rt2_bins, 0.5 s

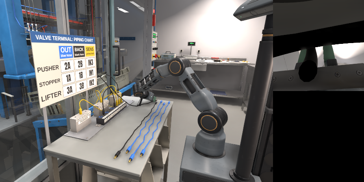R 453 -318 26, -34 -79 -51, 92 -40 0, 19. Base. Camera 139 861 408, 34 -90 -26, -93 -36 1

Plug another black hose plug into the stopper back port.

0 122 120 124 128 128 128 255 128 128 128
